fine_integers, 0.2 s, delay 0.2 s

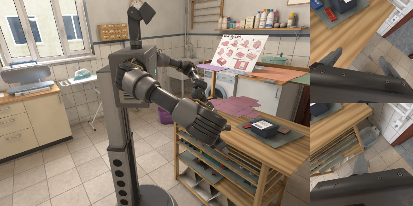R 523 -169 984, 58 21 -79, 34 -94 0, 0. L 521 176 982, 58 -21 -79, -34 -94 0, 110. Base. Camera 304 -983 1609, -16 90 -40, 99 15 -6
52251,-16909,98412,-28254,-4997,-9714,0,52105,17572,98238,28268,-4952,9659,11000,0,0,0

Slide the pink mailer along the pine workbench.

52202,-16912,98438,-28253,-4994,-9726,0,52053,17553,98272,28265,-4952,9671,11000,2143,252,2440
